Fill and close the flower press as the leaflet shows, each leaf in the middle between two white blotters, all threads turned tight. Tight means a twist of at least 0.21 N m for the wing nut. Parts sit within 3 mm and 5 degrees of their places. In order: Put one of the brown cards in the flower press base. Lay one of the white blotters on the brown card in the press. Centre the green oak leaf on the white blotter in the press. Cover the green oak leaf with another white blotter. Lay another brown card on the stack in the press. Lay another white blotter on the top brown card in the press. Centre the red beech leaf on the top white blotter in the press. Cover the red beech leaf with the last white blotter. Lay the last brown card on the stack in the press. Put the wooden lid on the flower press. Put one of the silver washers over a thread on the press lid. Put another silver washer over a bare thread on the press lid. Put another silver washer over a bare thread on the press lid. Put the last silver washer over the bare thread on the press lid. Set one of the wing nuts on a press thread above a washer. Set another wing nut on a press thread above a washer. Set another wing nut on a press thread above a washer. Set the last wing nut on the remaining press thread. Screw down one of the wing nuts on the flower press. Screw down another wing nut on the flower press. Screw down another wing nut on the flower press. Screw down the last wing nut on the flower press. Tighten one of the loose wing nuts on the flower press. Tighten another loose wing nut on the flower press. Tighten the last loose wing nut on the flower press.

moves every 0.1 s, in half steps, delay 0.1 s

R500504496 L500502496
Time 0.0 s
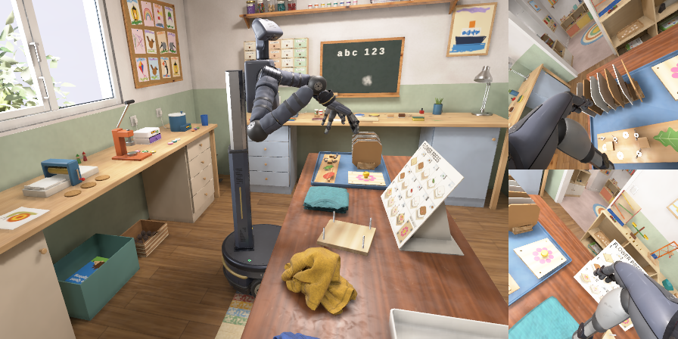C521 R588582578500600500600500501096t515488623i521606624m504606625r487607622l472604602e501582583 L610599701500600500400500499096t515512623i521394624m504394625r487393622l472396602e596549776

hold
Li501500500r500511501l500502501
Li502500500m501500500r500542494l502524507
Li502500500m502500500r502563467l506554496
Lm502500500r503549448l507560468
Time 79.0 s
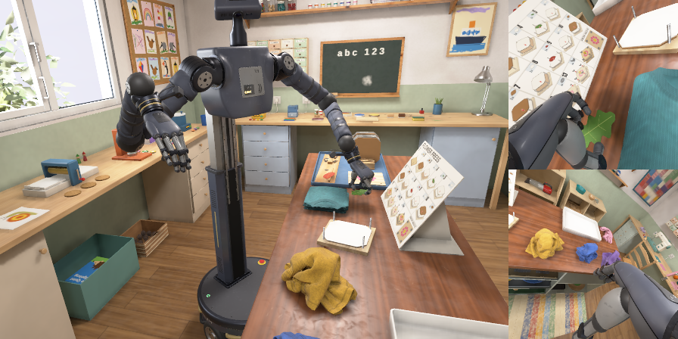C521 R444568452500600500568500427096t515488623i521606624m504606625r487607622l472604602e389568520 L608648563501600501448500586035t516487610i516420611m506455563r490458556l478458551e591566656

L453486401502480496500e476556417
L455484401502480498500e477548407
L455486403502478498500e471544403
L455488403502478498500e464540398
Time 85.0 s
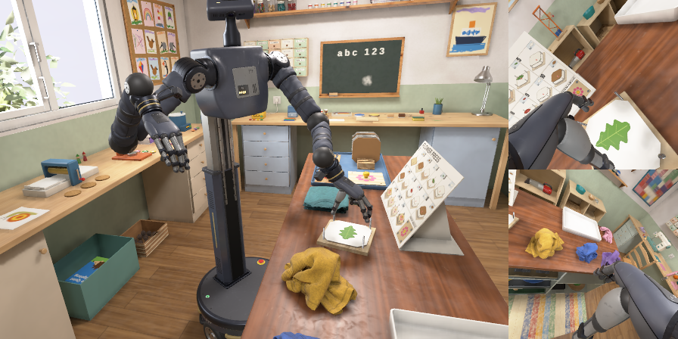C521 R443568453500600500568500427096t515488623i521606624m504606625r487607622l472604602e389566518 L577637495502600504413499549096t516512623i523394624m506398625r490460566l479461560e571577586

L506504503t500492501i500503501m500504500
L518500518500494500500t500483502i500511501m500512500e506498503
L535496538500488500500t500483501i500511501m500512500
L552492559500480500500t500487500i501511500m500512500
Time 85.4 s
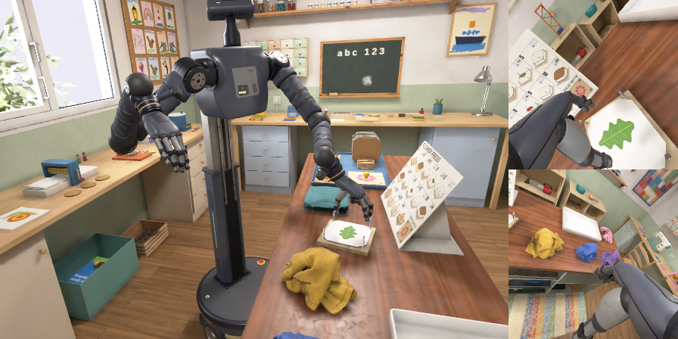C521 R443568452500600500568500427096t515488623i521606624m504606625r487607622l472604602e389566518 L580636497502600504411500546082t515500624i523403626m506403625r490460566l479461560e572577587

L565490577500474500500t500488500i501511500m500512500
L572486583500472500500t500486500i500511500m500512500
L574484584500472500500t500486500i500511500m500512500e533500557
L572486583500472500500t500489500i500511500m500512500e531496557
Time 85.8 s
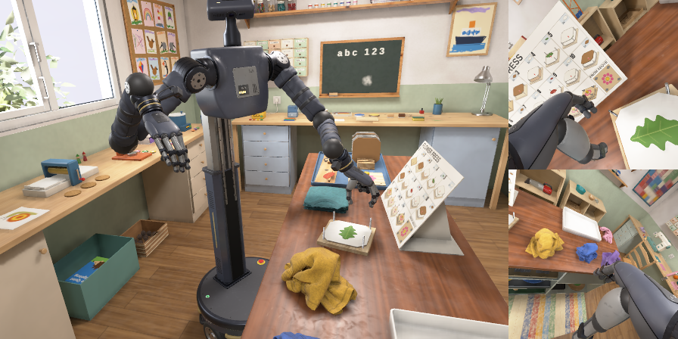C521 R443568453500600500568500427096t515488623i521606624m504606625r487607622l472604602e389566518 L593632514501600504404500529051t515483624i524416626m506418625r490460566l479461560e579578599

L572486583500472500500t500491500i500512500m500512500e527496557
L570486583500472502500t500492500i500513500m500512500e523494556
L570484583500472500500t500492500i500513500m500510500e523492556
L568482583500472500500t500497499i500503499m500502499r500500499l500500499e521490554
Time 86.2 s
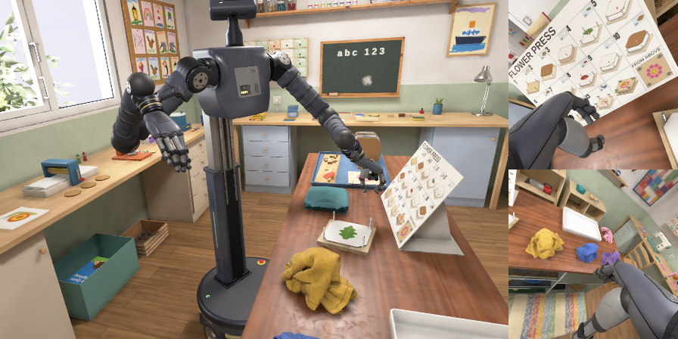C521 R444567453500600500568500427096t515488623i521606624m504606625r487607622l472604602e389566518 L609629532500600503400500508024t515472625i524432626m506434625r490460566l479461560e586577613

L566484583500472500500t499500500i500504500m500502500r500500499l501500500e519488556
L566480583500472498500t500500499i500503500m500501500l501500500e519482554
L562480582500472498500t500495499i499506499m500504499r500500499l500500499e519480554
L562478582500472500500t500501500i500502499m501500500r500500501l499500500
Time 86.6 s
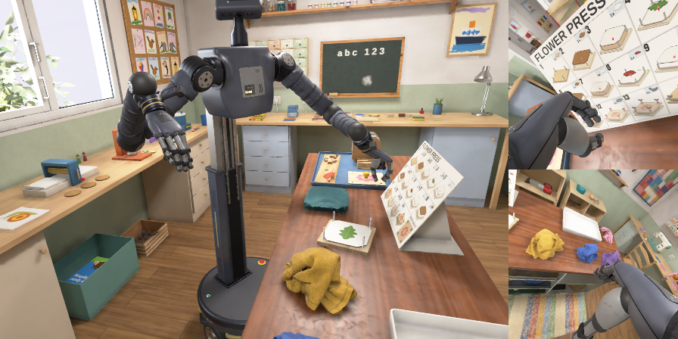C521 R445567453500600500568500427096t515488623i521606624m504606625r487607622l472604602e389567520 L624625551500600502401500487017t515469624i524438626m506437625r490460566l479461559e591574626

L564480583500472500500t500497500i500502500m500501500r500499500
L570484585500472500500t500501501i500498501m500500501r500500501l500500501
L574486588498472500500t500499500i499500500m500501500
L578486588498472500500t500501500i500499500e516468546
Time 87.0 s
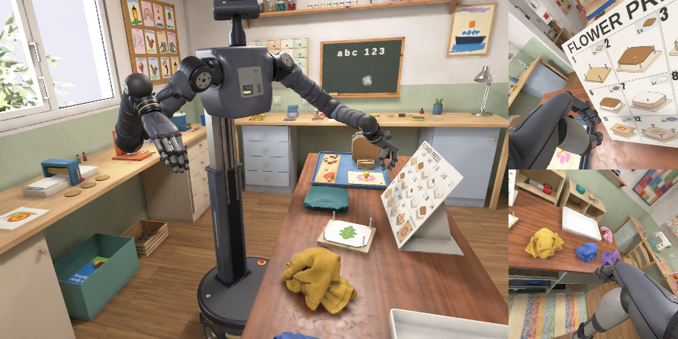C521 R443568452501600500568500427096t515488623i521606624m504606625r487607622l472604602e389568520 L637620568500600501406500467014t515467624i524439625m506438625r490460566l478461559e594570637

L576486586500472500500
L574484586500472500500
L568484585500472500500
L568482585500472498500
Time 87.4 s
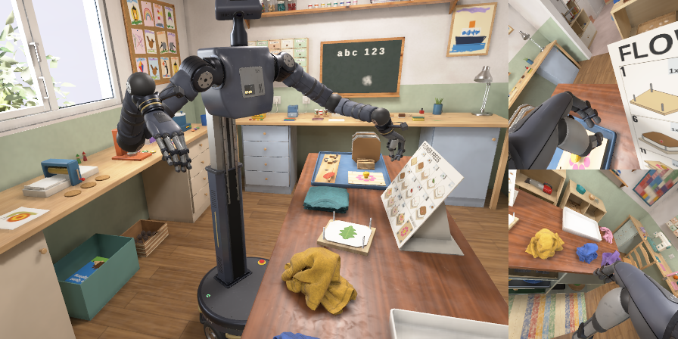C521 R444567452500600500568500427096t515488623i521606624m504606625r487607622l472604602e389568520 L654616587500600500415500448014t515468624i524439625m506439625r490460566l478461560e596564646

L568482585500472498500
L572482585498472500500e512470517
L572484583498472500500e515470512
L565486579500474500500
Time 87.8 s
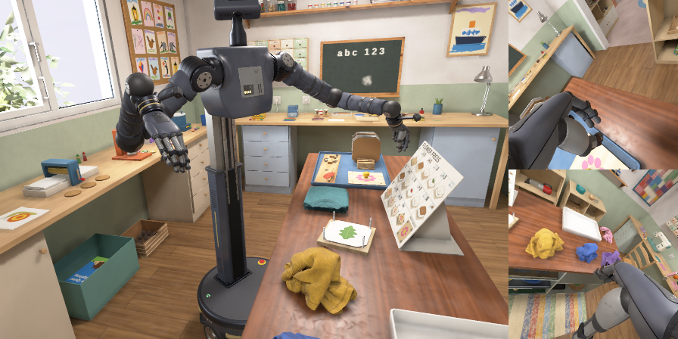C521 R443568452500600500568500427096t515488623i521606624m504606625r487607622l472604602e389568520 L668612605500600499427499431014t515468624i524439625m506439625r490460566l478461560e598559650

L556486568500478500500
L541490550500484498500
L529494535500488498500
L516498518
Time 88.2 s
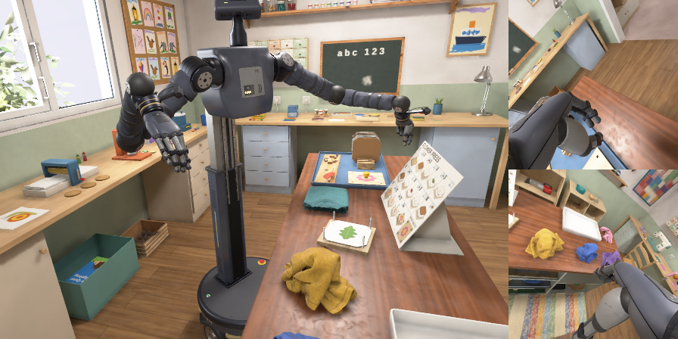C521 R443568452500600500568500427096t515488623i521606624m504606625r487607622l472604602e389568520 L679609618500600499438499421014t515468624i524439625m506439625r490460566l478461560e600555650

hold
hold
hold
hold
B500500508
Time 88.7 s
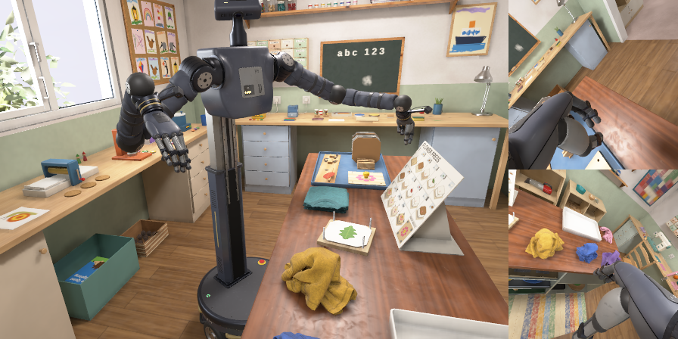C521 R444568452500600500568500427096t515488623i521606624m504606625r487607622l472604602e389568520 L680609620500600499440499420014t515468624i524439625m506439625r490460566l478461560e601555650

B500500522
R504502500 L502504504 B500500540
L501504506 B500500554
R506500503 L503504506 B500500564
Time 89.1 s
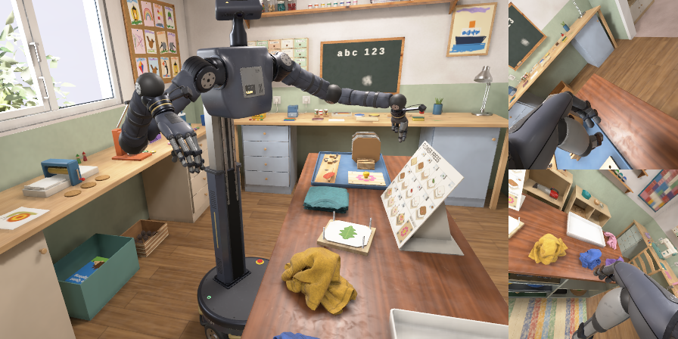C521 R455568450500600500574500432096t515488623i521606624m504606625r487607622l472604602e394568515 L678609636501600499446500416014t515468624i524439625m506439625r490460566l478461560e597555657

L502504504 B500500568
L500502502500498500500 B500500568
R500502500 B500500562
L500502500 B500500552
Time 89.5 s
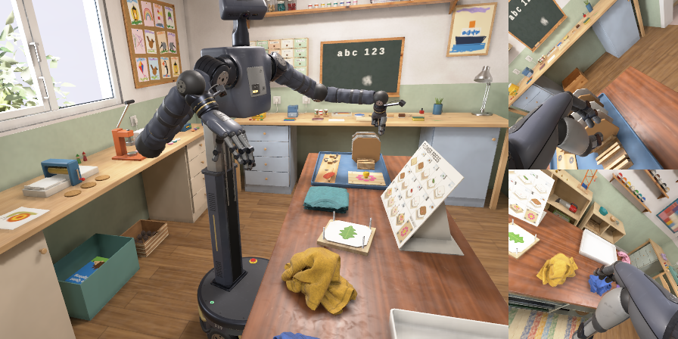C521 R486568449500600500586500448096t515488623i521606624m504606625r487607622l472604602e413568500 L667609676501600499465500406014t515468624i524439625m506439625r490460566l478461560e584555680

B500500539
L502502498 B500500523
R498502500 L502502496
R496502498 L503502494500502500500
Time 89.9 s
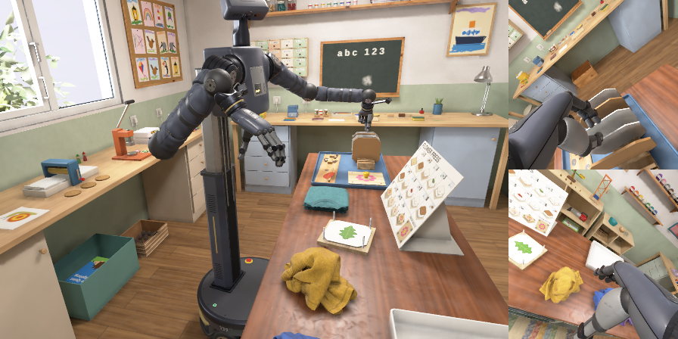C521 R502567451500600500590500457096t515488623i521606624m504606625r487607622l472604602e426567493 L658609695501600499474499403014t515468624i524439625m506439625r490460566l478461560e574555692

hold
hold
hold
hold
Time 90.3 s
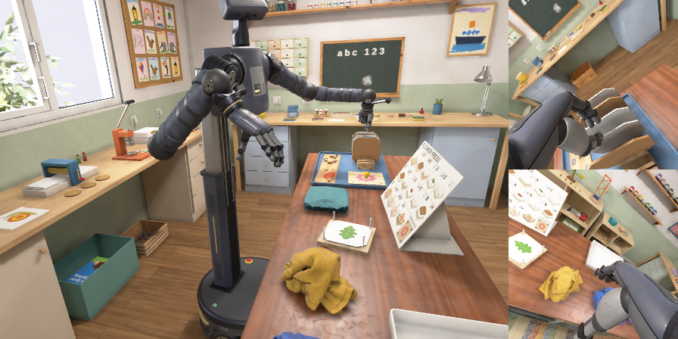C521 R500568450500600500590500457096t515488623i521606624m504606625r487607622l472604602e425568493 L659609693501600499473499404014t515468624i524439625m506439625r490460566l478461560e574555692

hold
hold
hold
L494512495
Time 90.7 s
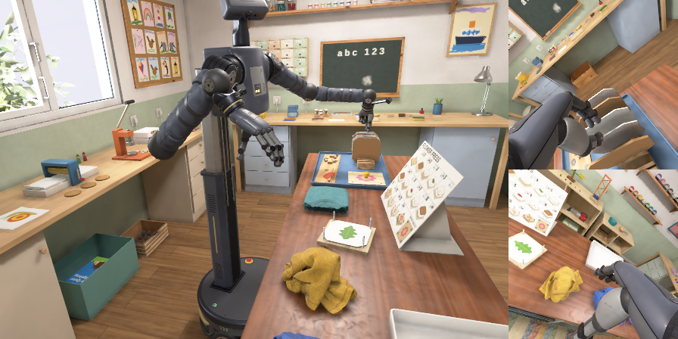C521 R500567451500600500590500457096t515488623i521606624m504606625r487607622l472604602e425568493 L659609693501600499473499404014t515468624i524439625m506439625r490460566l478461560e574555692

L491524493502500502500
L492530495
L498530498
L502522498
